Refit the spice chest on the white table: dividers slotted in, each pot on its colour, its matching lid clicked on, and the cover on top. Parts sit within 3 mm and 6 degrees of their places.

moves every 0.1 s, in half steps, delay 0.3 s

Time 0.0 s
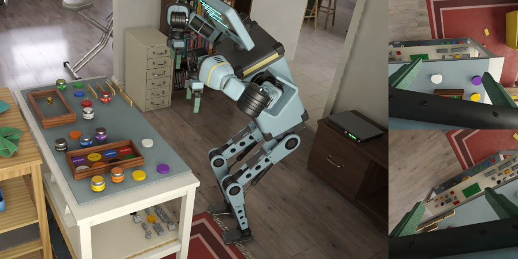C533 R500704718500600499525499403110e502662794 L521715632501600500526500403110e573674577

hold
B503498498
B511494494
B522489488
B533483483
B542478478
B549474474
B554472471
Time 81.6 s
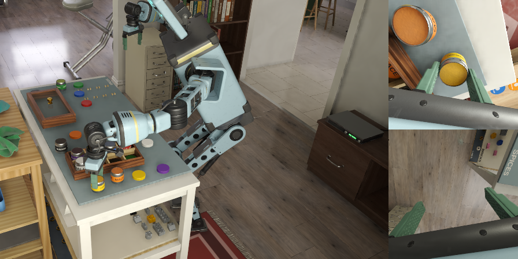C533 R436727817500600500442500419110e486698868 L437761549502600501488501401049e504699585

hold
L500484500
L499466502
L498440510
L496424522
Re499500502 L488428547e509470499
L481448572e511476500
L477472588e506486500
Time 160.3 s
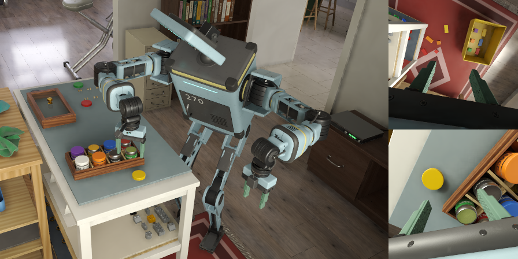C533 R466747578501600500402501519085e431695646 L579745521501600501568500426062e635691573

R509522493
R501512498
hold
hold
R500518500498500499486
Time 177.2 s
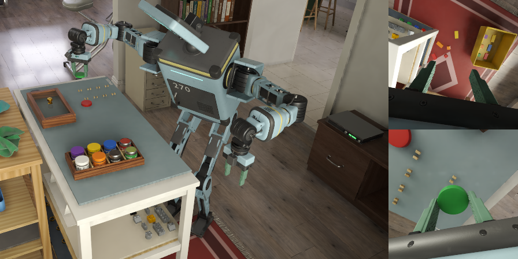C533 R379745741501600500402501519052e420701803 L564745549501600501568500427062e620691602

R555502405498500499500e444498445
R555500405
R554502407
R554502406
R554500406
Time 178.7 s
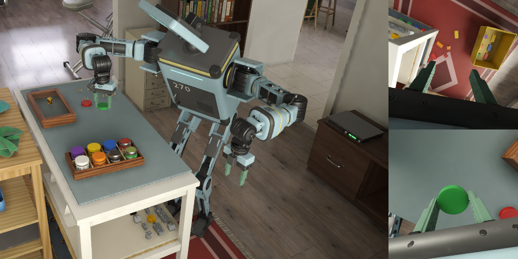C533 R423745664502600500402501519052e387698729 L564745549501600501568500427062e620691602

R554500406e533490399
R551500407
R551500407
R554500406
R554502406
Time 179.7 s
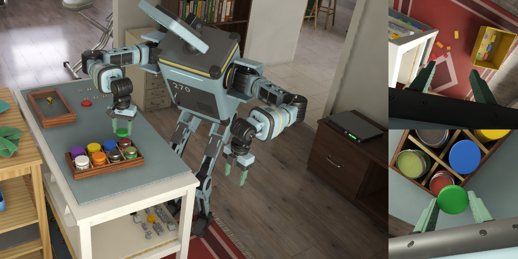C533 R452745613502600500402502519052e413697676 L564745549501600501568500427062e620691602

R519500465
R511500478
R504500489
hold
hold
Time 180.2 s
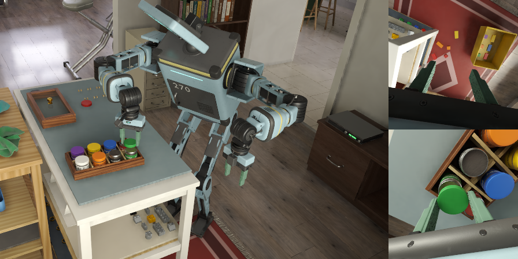C533 R461745598502600500402502519052e425697666 L564745549501600501568500427062e620691602

hold
R500504504
R501512505499500502500
R501520503
R499524502
R499520502
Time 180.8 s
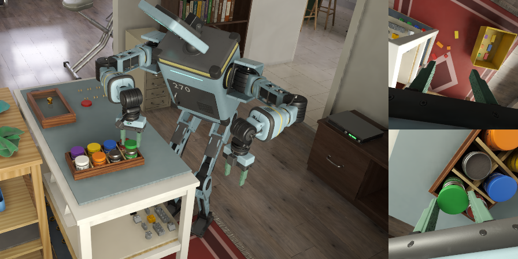C533 R461746598501600499402502519052e425697666 L564745549501600501568500427062e620691602

R500516500
R500514500
R500516500
R500518500
R500518500
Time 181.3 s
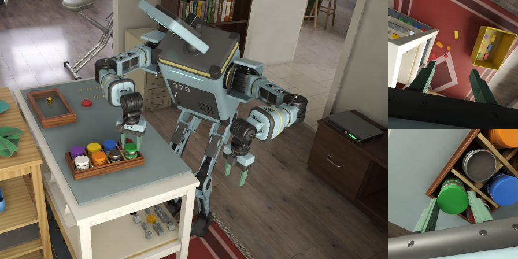C533 R461751598501600499402501519052e424700666 L564745549501600501568500427062e620691602

R500524500
R499530502
R499532502
R499530502
R499520502
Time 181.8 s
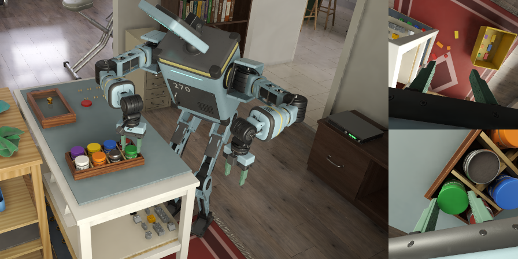C533 R461753598501600498402501519052e424701667 L564745550501600501568500427062e620691602

R499508502
R499496502
R499488502
R500486500
hold
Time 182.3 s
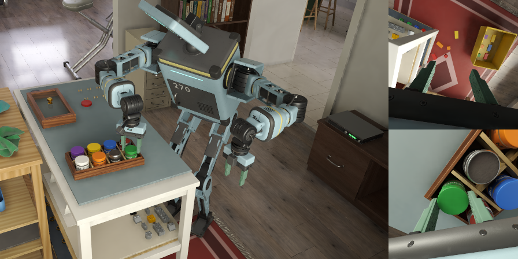C533 R461753598501600498402501519052e424701666 L564745549501600501568500427062e620692602

hold
R500498500
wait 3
R500498500
hold
hold
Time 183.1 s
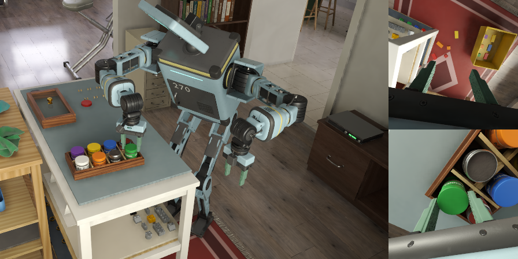C533 R461751598501600499402501519052e425700666 L564745549501600501568500427062e620691602

hold
R501504498
R501508498
R500508500
R500508500500500500513
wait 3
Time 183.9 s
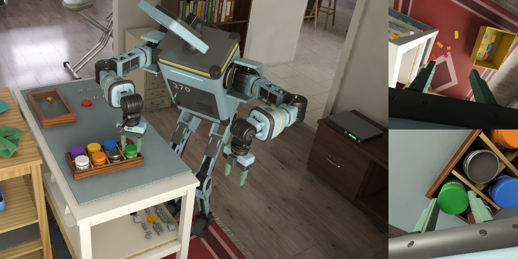C533 R461752598501600499402501519053e425700666 L564745549501600501568500427062e620691602

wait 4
R500502500
hold
hold
hold
R500482500
R498464503500500500520e496474502
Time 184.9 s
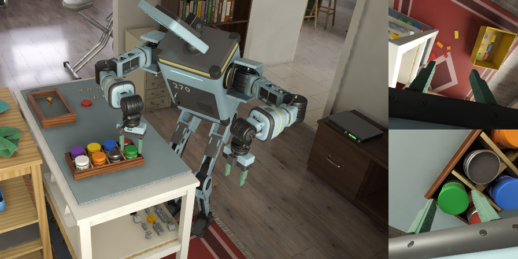C533 R461753598501600499402501519065e425701666 L564745549501600501568500427062e620691602

R486462520
R472472542
R455482566
R444494585
R440500592
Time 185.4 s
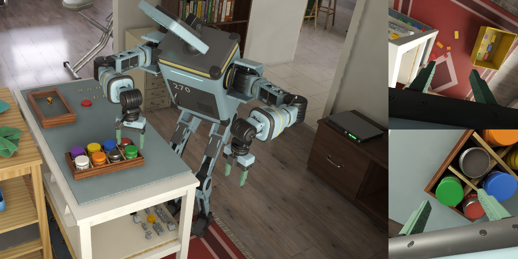C533 R458746602501600499402501519085e420696670 L564745549501600501568500427062e620692602

R439502594
R439502594
R439500594
R439500594
R439500594e455496606
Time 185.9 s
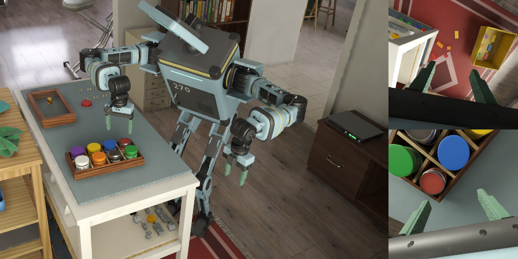C533 R442745627501600498402501519085e400697692 L564745549501600501568500427062e620692602

R438500596
R439498594
R439502594
R440500592
R439500594
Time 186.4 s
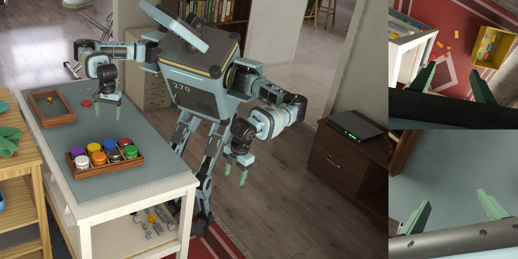C533 R426745652501600498402501519085e389697721 L564745549501600501568500427062e620691602

R439498594
R439498594
R439500594
R440500592
R440500592
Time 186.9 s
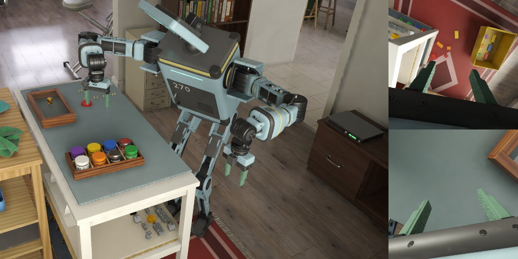C533 R409745678501600498402501519085e389699753 L564745549501600501568500427062e620691602

R442502589
R445504584
R456516565e531506556
R470528545503500499500e522510534
R484530523
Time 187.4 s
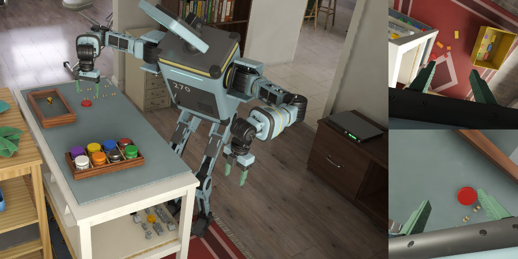C533 R393746702501600498402501519085e399699780 L564745549501600501568500427062e620691602

R495522509
R499512502
hold
R500500500
hold
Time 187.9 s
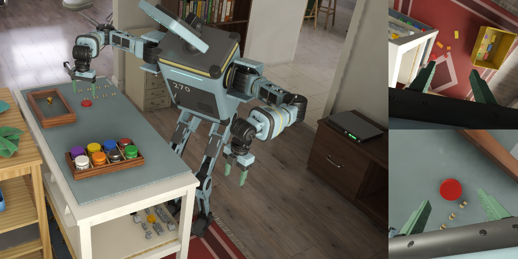C533 R389752709501600499402501519085e403700785 L564745549501600501568500427062e620691602

R501502498500500500486
R503510499
R506524501
R508540502497500501500
R508550502
R505546503
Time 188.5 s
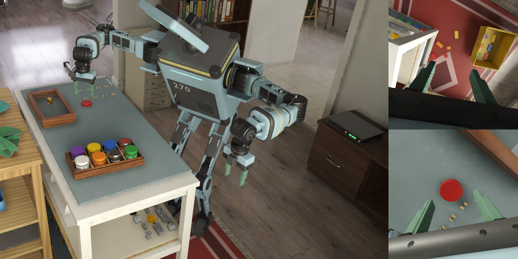C533 R390754709501600499402501519071e403700785 L564745549501600501568500427062e620691602

R503538502
R501524498
R500516500
hold
hold
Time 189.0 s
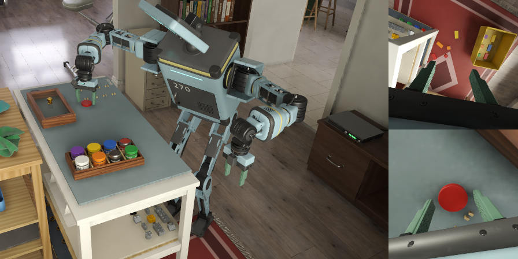C533 R391765709501600498402501519071e403700785 L564745549501600501568500427062e620691602

hold
R500500500500500500460
R500500500500500500460
R500500500500500500460
R500500500500500500460
R500500500500500500490
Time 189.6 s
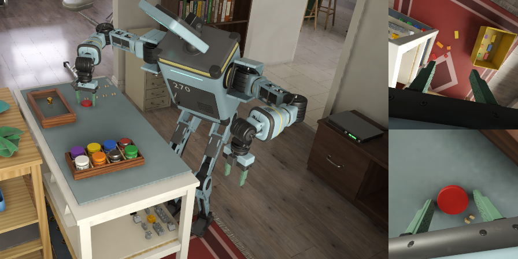C533 R391766709501600498402501519063e403700785 L564745549501600501568500427062e620691602

R500500500500500500490
R500500500500500500490
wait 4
R500482500
R501458498
R505430491
R512412479
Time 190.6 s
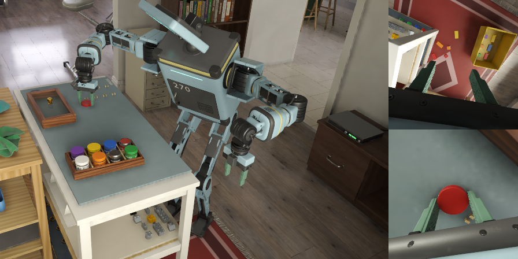C533 R391765709501600498402501519052e403700785 L564745549501600501568500427062e620691602

R529422457
R543444433
R553470415
R558490409
R559500410
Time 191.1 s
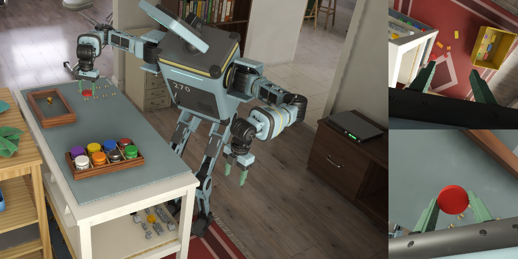C533 R397746700501600498402501519052e398699778 L564745549501600501568500427062e620691602

R560502408e466494393
R560502408e475486387
R560500408
R559500410
R560498408
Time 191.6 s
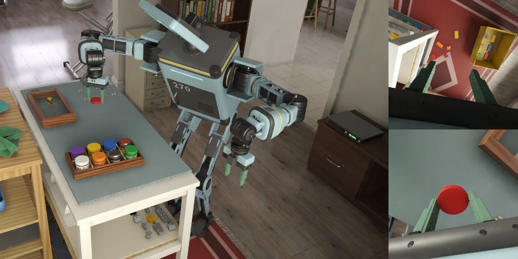C533 R413745675501600499402501519052e388698749 L564745549501600501568500427062e620691602

R559500410
R560502408
R560502408
R560500408e534490397
R559498410
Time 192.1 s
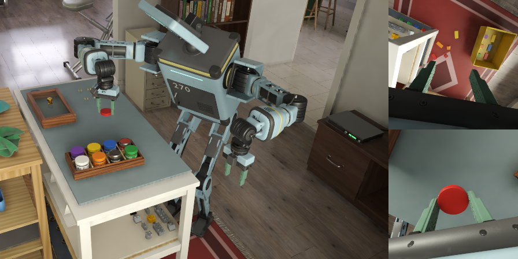C533 R429745651501600499402501519052e389697717 L564745549501600501568500427062e620691602

R558500411
R556502415
R551500419
R543500433
R534500448
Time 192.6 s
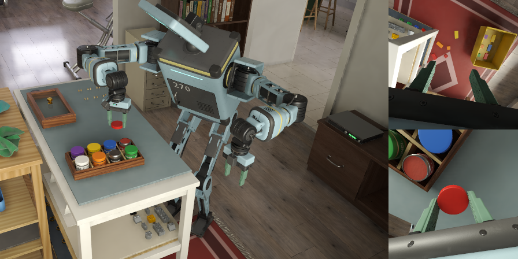C533 R445744626501600499402501519052e401696690 L564745549501600501568500427062e620691602

R522498464
R512500479
R505500491
hold
hold
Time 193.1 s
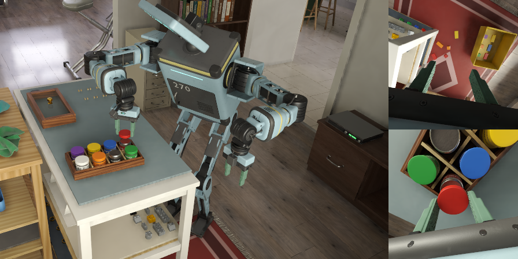C533 R453744613501600499402501519052e411696678 L564745549501600501568500427062e620691602

R500506500
R498514499
R498518499
R498518499
R498518499
R500516500
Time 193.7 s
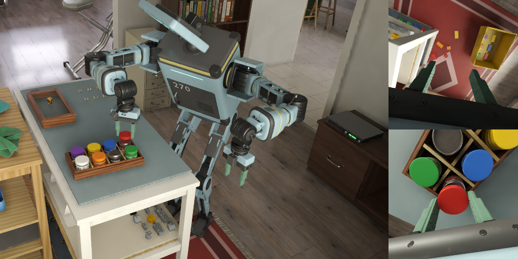C533 R453746613501600499402501519052e411697678 L564745549501600501568500427062e620691602

R500514500
R500514500
R499514502
R499516502
R500518500
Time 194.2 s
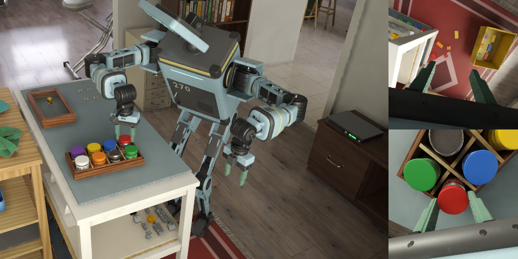C533 R453751612501600499402501519052e411699678 L564745549501600501568500427062e620691602

R500518500
R500526500
R500534500
hold
hold
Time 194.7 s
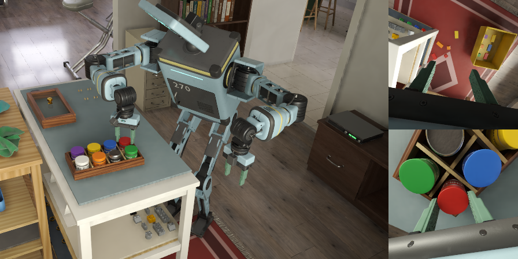C533 R453753612501600498402501519052e411701678 L564745550501600501568500427062e620691602

R500510500
R499496502
R499484502
R500476500
R500482500
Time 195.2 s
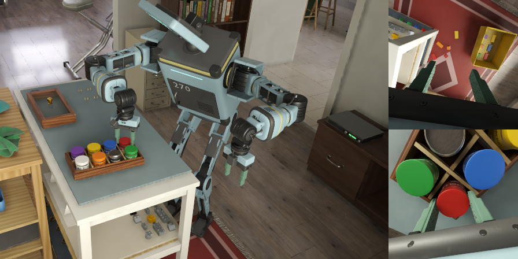C533 R453755612501600498402501518052e411701678 L564745549501600501568500427062e620691602

hold
R500498500
hold
hold
R501506498
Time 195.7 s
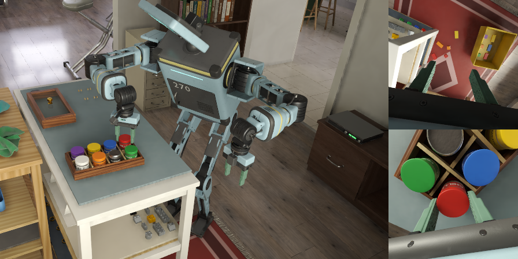C533 R453752613501600499402501519052e411700678 L564745549501600501568500427062e620691602

R501512498
R502516501
R502514501500500500513
R500510500
hold
hold
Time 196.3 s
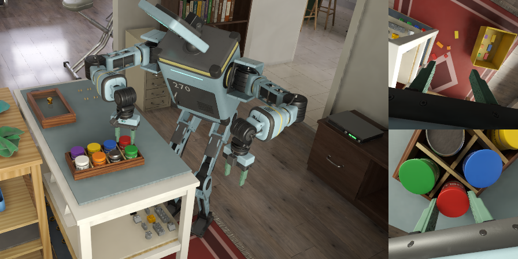C533 R453754613501600499402501519052e411701678 L564745549501600501568500427062e620691602

hold
hold
R500480500e501482498
R499462502
R488450509
R472450523500500500520
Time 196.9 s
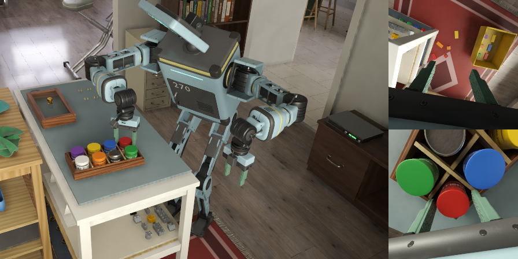C533 R453754613501600499402501519065e411700678 L564745549501600501568500427062e620691602

R448466543
R428490562
R418500570
R416500573
R417500571
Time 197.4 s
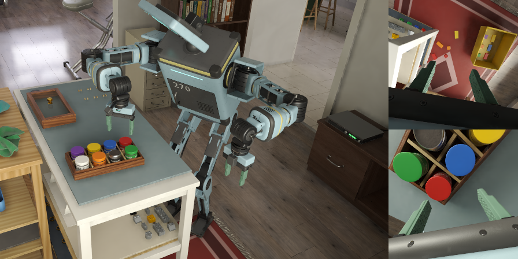C533 R443744621501600498402501518085e403696688 L564745549501600501568500427062e620691602

R417502571
R417502571e466496594
R415500570
R417498571
R417500571
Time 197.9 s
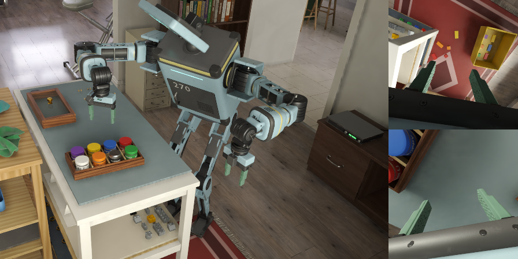C533 R420744641501600498402501518085e390697713 L564745549501600501568500427062e620691602

R417502571
R415500570
R415500570
R417500571
R417500571
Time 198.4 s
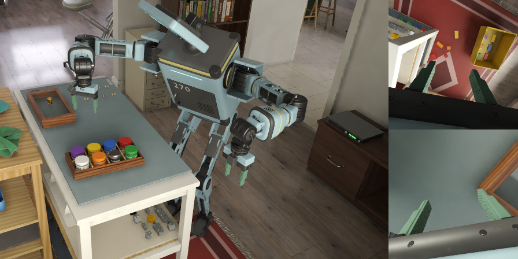C533 R397744661501600498402502518085e387698737 L564745549501600501568500427062e620691602

R415500570
R415500570502500501500
R417500571
R417502571
R417500571
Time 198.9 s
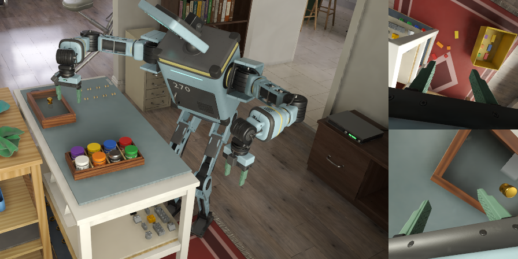C533 R374744680501600498402501518085e389699756 L564745549501600501568500427062e620691602

R417500571
R417500571
R417500571
R418500570
R418500570
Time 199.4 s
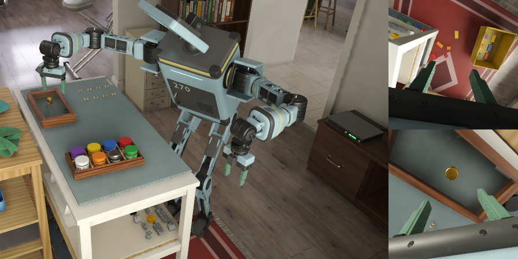C533 R352744700501600498402501518085e392699765 L564745549501600501568500427062e620691602

R417500571502500501500
R422502567
R429508560
R444522546
R463532531
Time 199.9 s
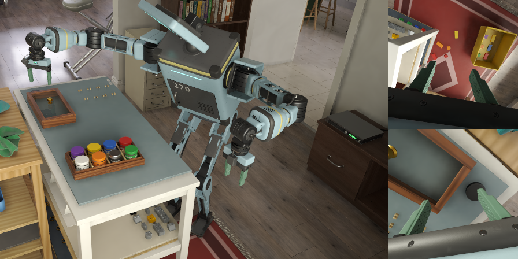C533 R330744719501600498402502518085e392699763 L564745549501600501568500427062e620691602

R479530515
R493522503
R498512499
R500504500e499490497
Re499488497
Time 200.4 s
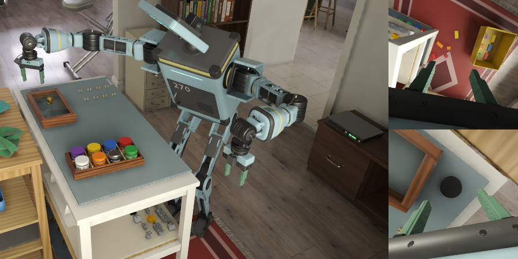C533 R321751726501600498402501518085e390701759 L564745549501600501568500427062e620691602

Re499488497
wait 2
R505510499501500498486
R511524497
R510540499
R504550500
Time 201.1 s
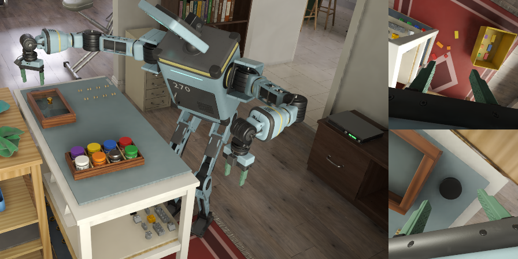C533 R321752726501600498402501518084e390701759 L564745549501600501568500427062e620691602

R500548500
R500540500
R500528500
R500516500
R500506500
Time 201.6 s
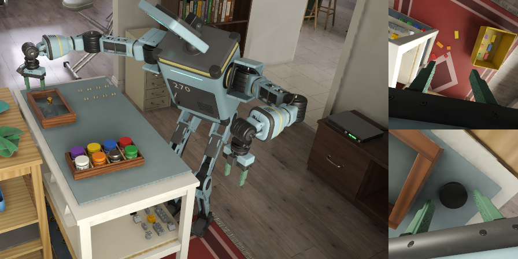C533 R322764726501600499402502519071e391703760 L564745549501600501568500427062e620691602

R500502500
hold
R500500500500500500460
R500500500500500500460
R500500500500500500460
R500500500500500500460
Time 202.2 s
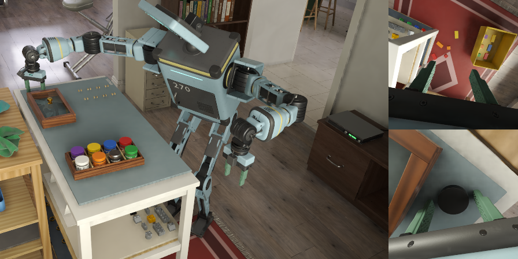C533 R322766726501600499402501519071e391704760 L564745549501600501568500427062e620691602

R500500500500500500490
R500500500500500500490
R500500500500500500490
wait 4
R500482500
R501460498
R504430493
R511412486
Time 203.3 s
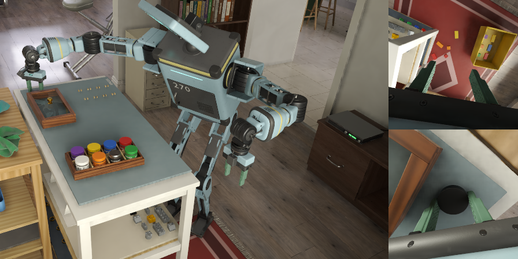C533 R322766726501600499402502519051e391704760 L564745549501600501568500427062e620691602

R531418465
R551440442
R565466427
R571488421
R572500420
